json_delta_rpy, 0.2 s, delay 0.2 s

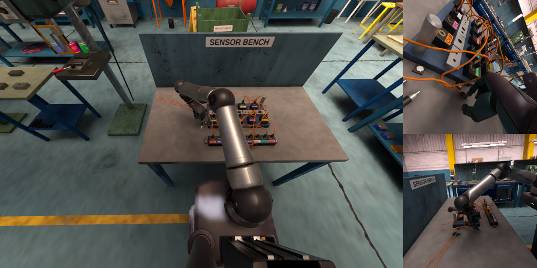R 590 169 58, -20 6 -98, -29 -96 0, 10, tips 15 29 124, 15 64 125, 6 44 75, -10 40 66, -22 39 60. Base. Head 0 57. Camera 13 155 764, 54 0 -84, 0 -100 0

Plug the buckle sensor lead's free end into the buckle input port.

{"arm": {"position": {"x": 0.1, "y": 0.4, "z": -0.1}}}
